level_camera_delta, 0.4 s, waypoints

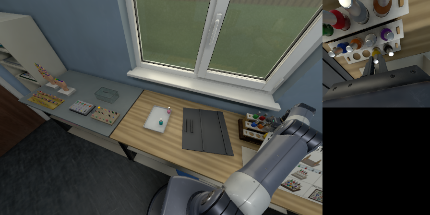R 728 687 386, 0 100 0, 94 0 -35, 14. Base. Camera 810, 0 75 66, 100 0 0

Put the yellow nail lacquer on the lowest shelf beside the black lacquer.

R499511499501500501495
